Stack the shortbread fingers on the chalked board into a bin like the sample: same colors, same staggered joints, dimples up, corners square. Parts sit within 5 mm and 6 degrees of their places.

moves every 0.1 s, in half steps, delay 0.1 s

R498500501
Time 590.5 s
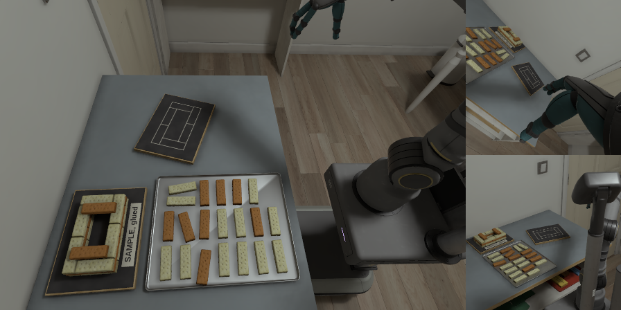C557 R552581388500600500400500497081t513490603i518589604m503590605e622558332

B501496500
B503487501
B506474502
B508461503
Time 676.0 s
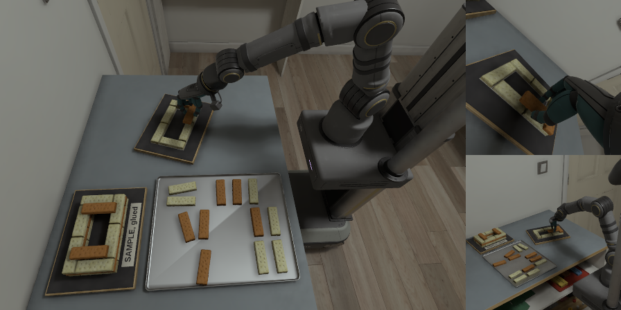C557 R476644381497600501403497524011t512523604i513555605m505538553e574564376

R499514498
R500514500
R501514502498500501500
R500514504
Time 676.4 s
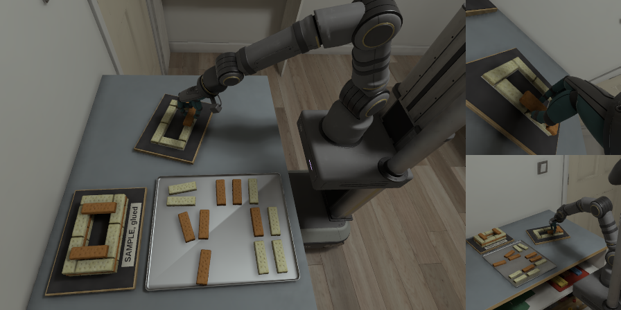C557 R476646381497600501403497524011t512523604i513555605m505538553e573565376

R500512504t501505499i501495499
R500510504t500501500i500499500
Rt500499500i500501500
Rt500498500i500501500
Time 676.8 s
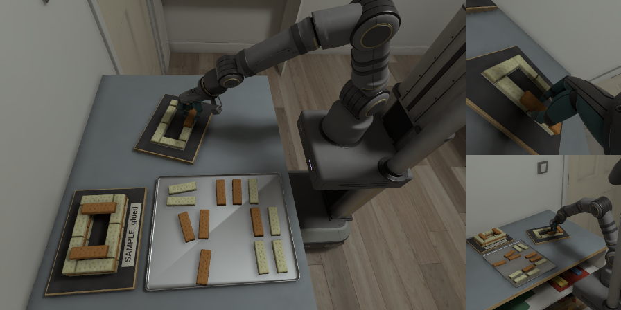C557 R476648381497600500403497524012t512522605i513556606m505538553e573565376

Rt500498500i500502500
Rt500497500i500503500
Rt500496500i500504500
Rt500497500m500499504
Rm500500505
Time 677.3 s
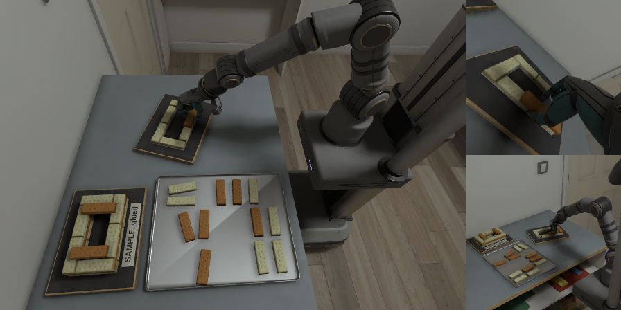C557 R476648381497600500403497524017t512519605i513559606m505538553e572565376

Rm500500505
R500488500m500500505
R499472498m500499504
R498456481500498500500
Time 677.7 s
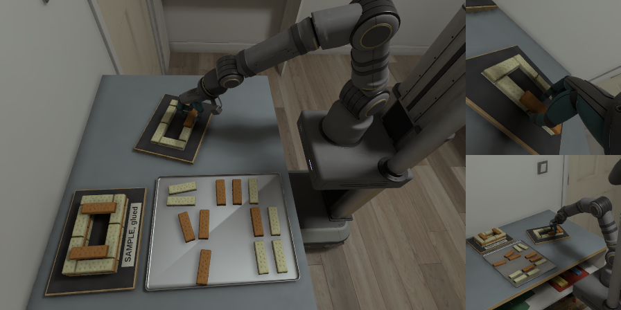C557 R476648381497600500403497524019t512517605i513561606m505537559e573565376

R494446459500494500500m500500502
R494448426500490500500
R496456396500486500500
R505470377500484500500
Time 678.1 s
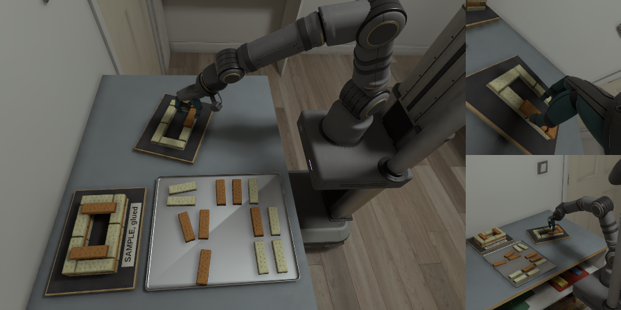C557 R475640376497600501402497522019t512517605i513561606m506536562e575564375

R512482369500482500500
R526494369500482500500
R537502371500482500500
R552510375500482500500
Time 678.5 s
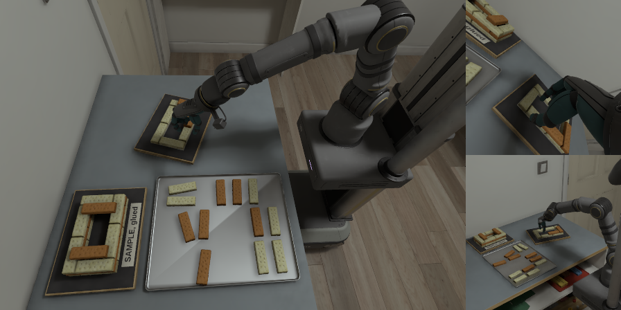C557 R477637356497600500401497513019t512517605i513561606m506537562e577564371

R564516380500482500500
R575524391500482500500
R581532399500482500500
R582538414500484500500
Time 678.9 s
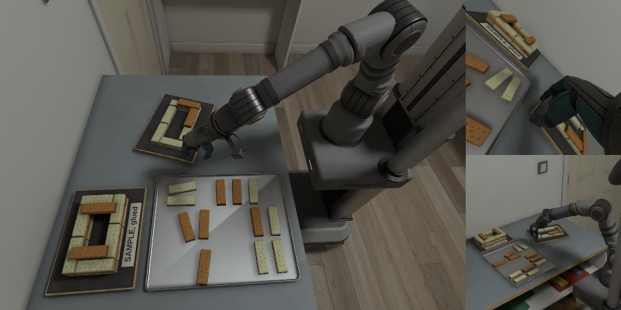C557 R486639336496600501400496503019t512517605i513561606m506537562e581564367

R575546428499486498500
R559548451499490498500
R540546468
R522532485500496500500
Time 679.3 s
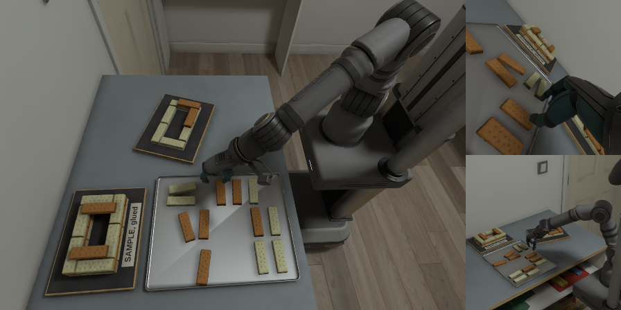C557 R498646323496600500400496495019t512517605i513561606m506537562e585563365

R510518493
hold
hold
hold
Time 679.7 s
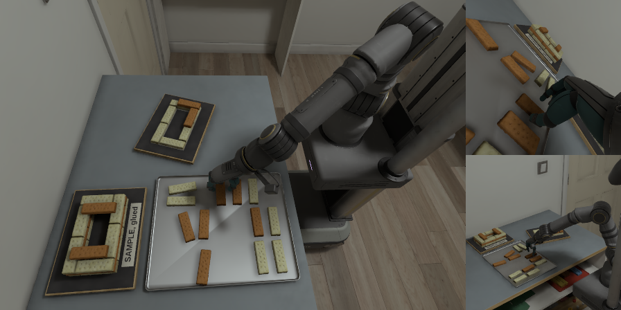C557 R501650321496600500400496493019t512517605i513561606m506537562e585564363

hold
R499502503
R499508503
R499512503497498499500
R498514501
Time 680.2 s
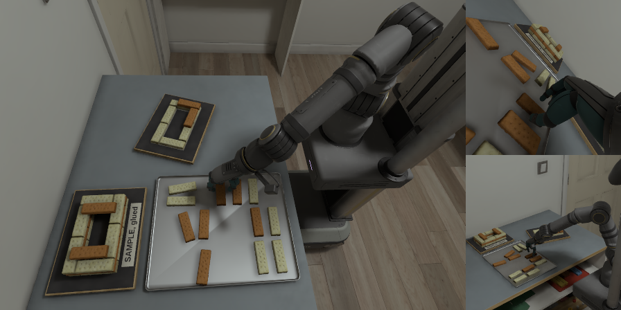C557 R501651321496600500400496493019t512517605i513561606m506537562e585564363

R499516503500498500500
R499516503t501502500i500498500
R499512503t501506500i500494500
R499508503
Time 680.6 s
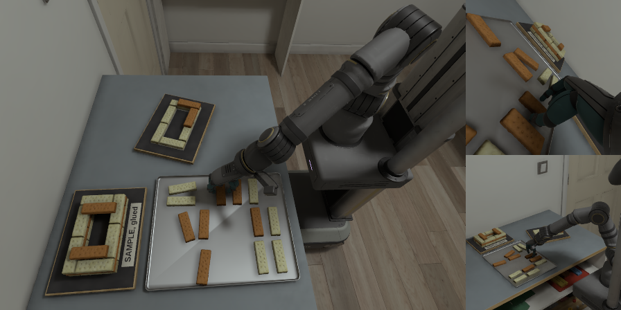C557 R501653321496600500400496492018t512518605i513560606m506537562e584564362

Rt500505500i500494500
R500502500t500505500
Rt500503499i500495499
Rt500507498i501491497m500500498
Rt501509497i502489496m500500497
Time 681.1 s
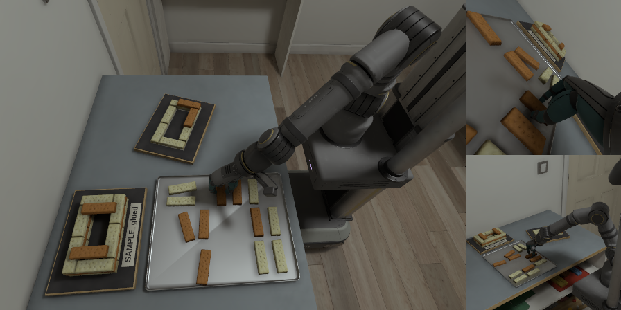C557 R501654321496600500400496492011t513522605i512556606m506537562e584565361

Ri502491497
R499494503t501511498i502490498m500500497
R497480503i501490498m500500497
R493464510500502500500t501510498
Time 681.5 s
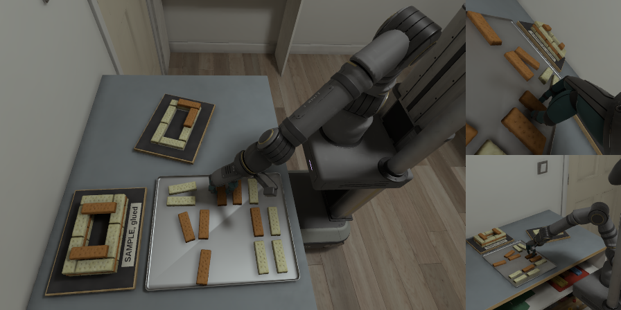C557 R501654321496600500400496492010t513523604i513555605m506537559e584565361

R481448526500506500500m500500497
R465438549500510500500
R447438575500516500500
R432444595500520500500m500500498
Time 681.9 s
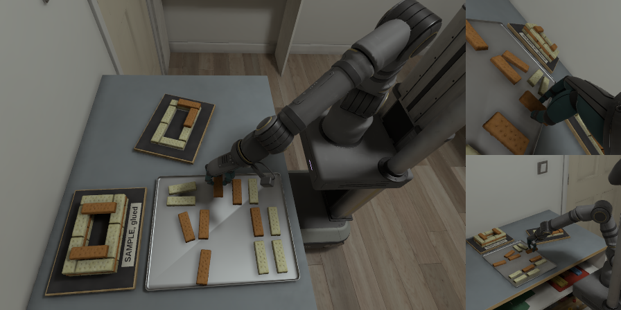C557 R498646326496600500400496496010t513523605i513555606m506537555e585563365

R422454608500522500500
R418466615500524500500
R416478618500524500500m500501499
R417490615500524500500
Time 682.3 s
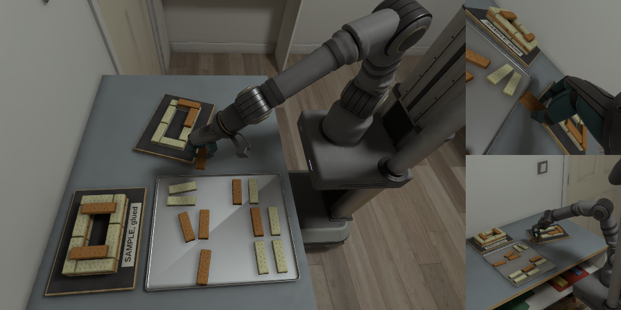C557 R486639342497600501400497508010t513523605i513555606m506537554e582563369

R424504608500522500500
R436518591500520500500
R454530567500514500500
R469532543501510502500
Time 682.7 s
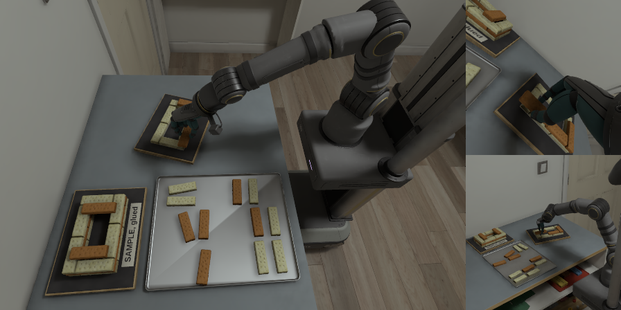C557 R474640358497600501402497520011t513523605i513555606m506538553e575565370

R484524523
hold
hold
hold
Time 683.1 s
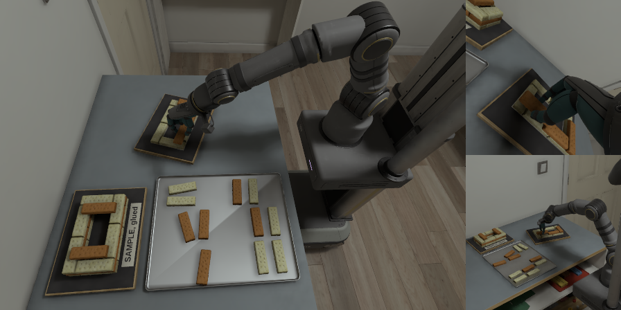C557 R471643362497600501403496523011t513523605i513555606m506538553e571568369

hold
R500502500
R500506500
R500510500
R500512500498502501500
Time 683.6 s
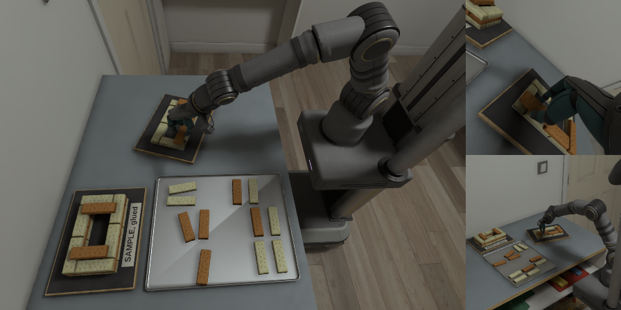C557 R471644362496600501403496523011t513523605i513555606m506538553e571568369

R501514502
R501514502
R500514504
R501512506t500506498i501494498
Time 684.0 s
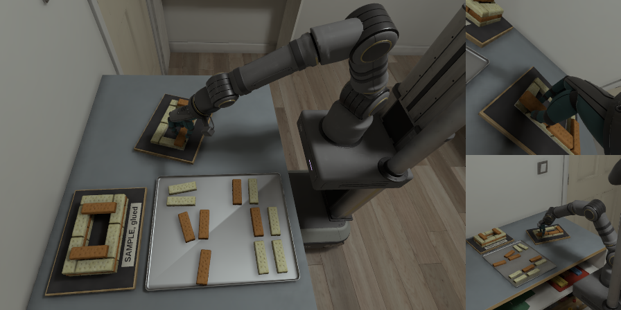C557 R471646362496600501403496524011t513523605i513555606m506538553e570568368

R501510506t500501500i500499500
Rt500499500i500501500
Rt500499500i500502500
Rt500498500i500502500
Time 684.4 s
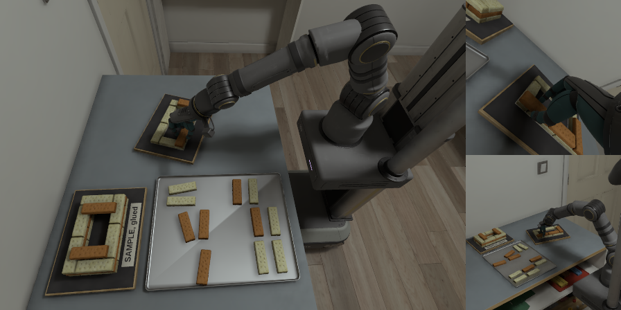C557 R471648363496600501403496524013t513521605i513556606m506538553e570568368

Rt500497500i500502500
Rt500495500i500505500m500499503
Rt500497500m500499506
R500500500m500499506
Rm500500505
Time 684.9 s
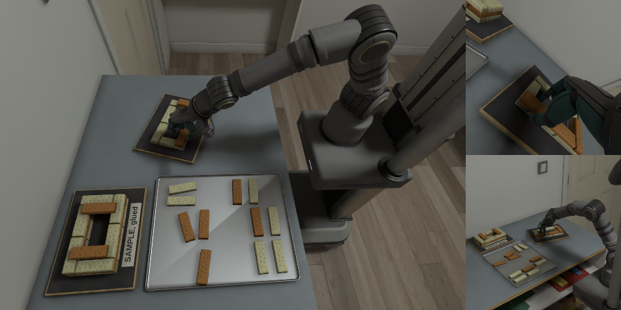C557 R471648363496600501403496524019t513517605i513561606m506537557e570568368

R500490500m499500504
R500474500
R501458484502496499500
R504446465504490498500i500499500
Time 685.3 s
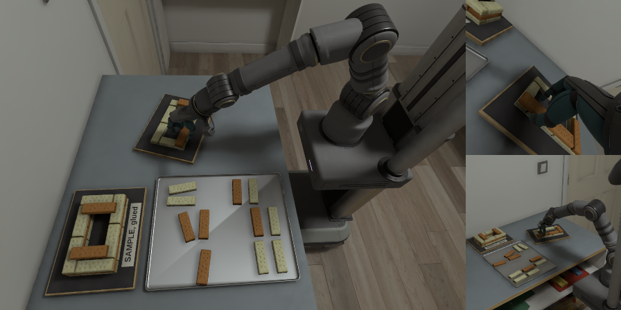C557 R471646363496600501403496524020t513517605i513562606m505536562e570568368

R508446432507482497500
R513454404512474497500
R516468382514470498500
R517482373514466498500
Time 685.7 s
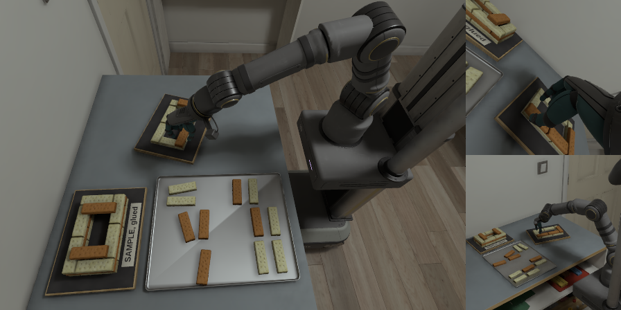C557 R473638352497600505401497514020t513517605i513562606m505536562e573567368

R517492369515466500500
R519502368513464500500
R519510368513464500500
R519516368513466500500
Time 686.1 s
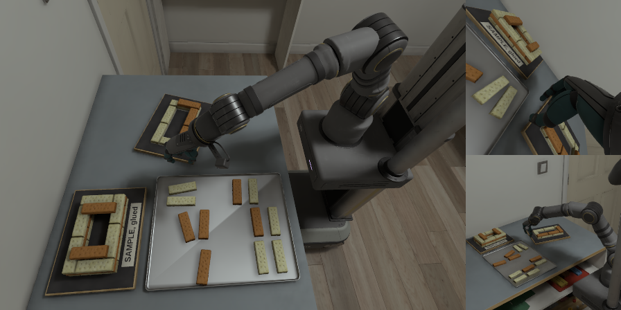C557 R476637331496599513400496494020t513517605i513562606m505536562e572569362

R519524370514466502500
R520532372514466502500
R519540383512468503500
R515546398511472504500
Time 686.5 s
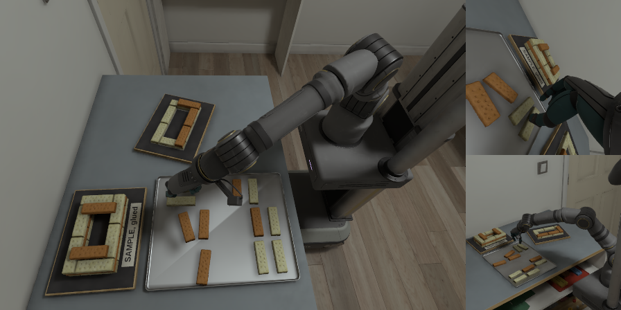C557 R479641310492598520403497475020t513517605i513562606m505536562e570574354

R510548425508480503500
R508546450503486503500
R504534474
R502520490
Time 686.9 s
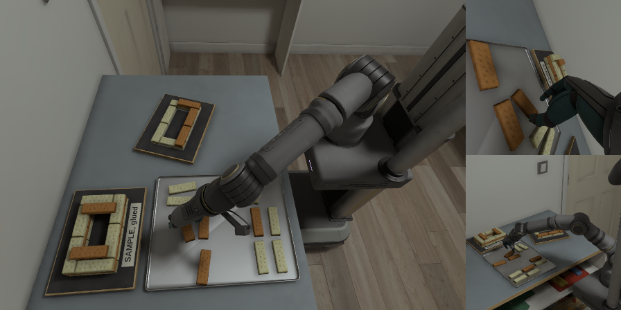C557 R481648298488597523407497465020t513517605i513562606m505536562e568581347

hold
R501502502500500500500
hold
hold
R499500503
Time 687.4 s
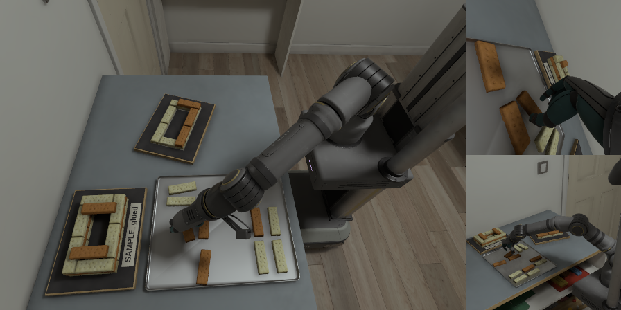C557 R481650297488597523407497464020t513517605i513562606m505536562e568582346

R499504503
R499510503
R498514501
R500514500
R500514500
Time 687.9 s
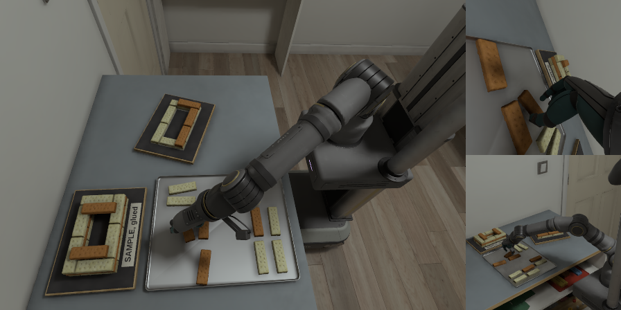C557 R481651297488597523407497464020t513517605i513562606m505536562e568583346

R501512502t500504500i500495500
R499510503t500506500i500493500
R499508503i500493500
R499504503t500505500i500493500
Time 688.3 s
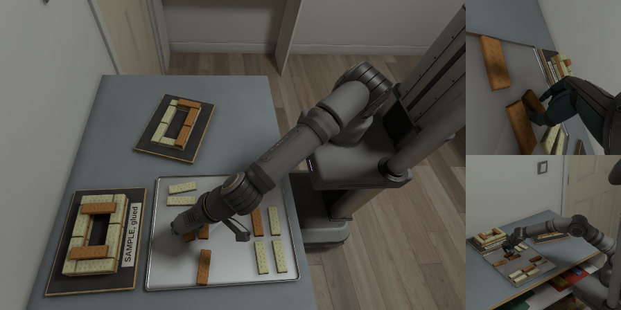C557 R481654297488597523407497464015t513520605i513558606m505536562e568583345

Rt500501499i500497499
Rt501505499i501493498m500500499
Rt501510497i502490496m501500497
Ri501490497
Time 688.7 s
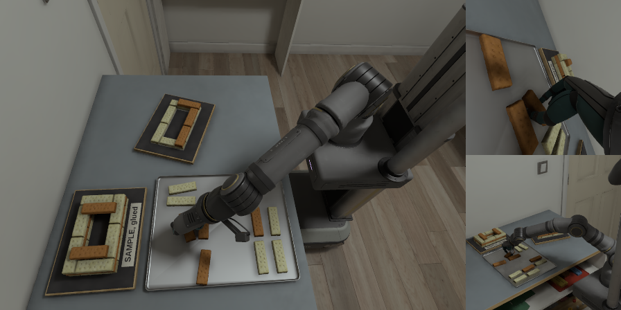C557 R481654297488597523407497464011t513521605i513554606m505536562e568584345

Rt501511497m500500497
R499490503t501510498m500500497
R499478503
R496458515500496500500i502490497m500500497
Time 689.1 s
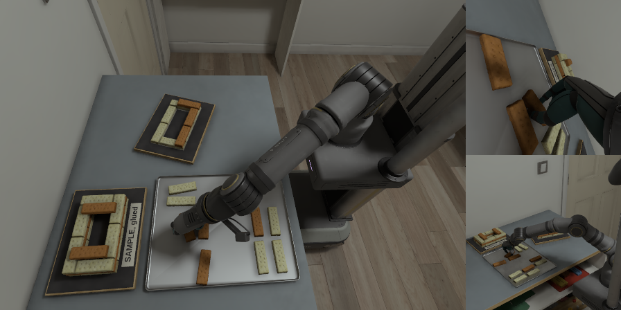C557 R481654297488597523407497464011t513522604i513554605m505537558e568584345

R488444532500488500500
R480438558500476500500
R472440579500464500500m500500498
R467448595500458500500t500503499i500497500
